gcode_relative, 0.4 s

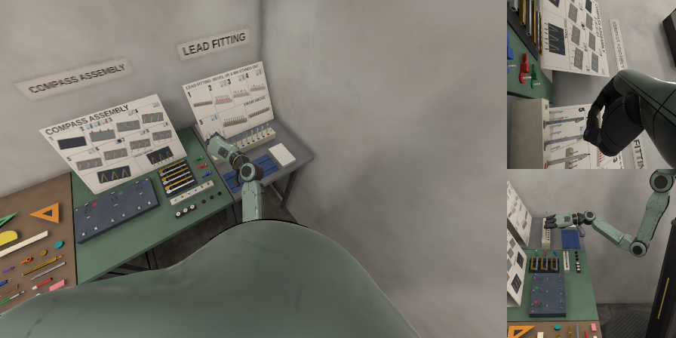R 603 310 916, 82 37 -44, -14 87 47, 0, tips 22 49 129, 25 62 130, 8 52 82, -13 50 72. Base. Head 14 56. Camera 99 18 1531, 54 14 -83, 25 -97 0

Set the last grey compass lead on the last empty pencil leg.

G91 G1 X-2.0 Y-2.2 Z-0.3 A8.2 B-3.0 C-1.4 S0.5
